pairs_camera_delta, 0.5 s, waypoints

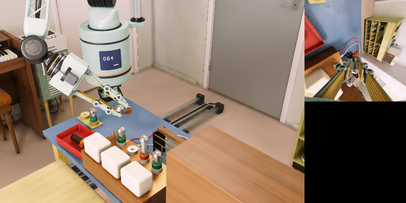R -118 19 1166, 80 56 21, 59 -80 -13, 26. Base. Camera 797, -2 -86 -51

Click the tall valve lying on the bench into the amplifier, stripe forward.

position x=+20 y=-2 z=-70 rotation rx=-31.8 ry=-0.1 rz=+5.1 grip=-26 | base forward=+0 left=+0 turn_left=+0.0
